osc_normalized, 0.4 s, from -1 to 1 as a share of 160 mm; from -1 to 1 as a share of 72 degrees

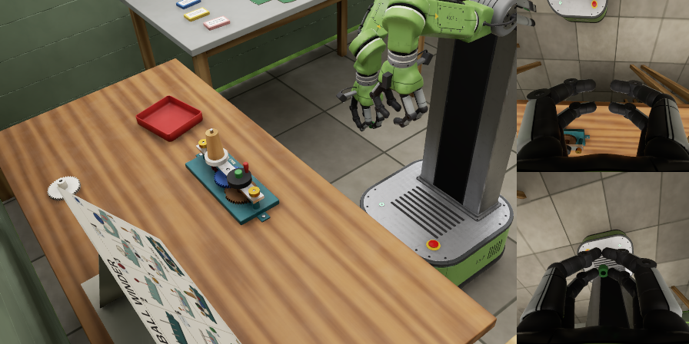R 322 -38 775, -1 1 -100, -19 -98 -1, 0, tips 18 -9 144, 18 7 143, -18 15 146, -18 -14 146. L 457 205 999, 0 0 -100, -1 100 0, 18, tips 18 17 131, 18 -17 130, -18 -17 130, -18 17 130. Base. Camera 1224 916 1780, -36 -65 -67, -83 56 -10

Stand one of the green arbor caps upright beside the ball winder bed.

[0.325, -0.202, 0.338, -0.002, 0.002, -0.119, 0.99, 0.000, 0.000, 0.000, 0.000, 0.000, 0.000, 0.000, 0.000, 0.000, 0.000, 0.000, 0.000, -0.001, -0.002, 0.001, 0.000, 0.000, 0.000, 0.72, 0.000, 0.000, 0.000, 0.000, 0.000, 0.000, 0.000, 0.000, 0.000, 0.000, 0.000, 0.000, 0.000, 0.000, 0.000]
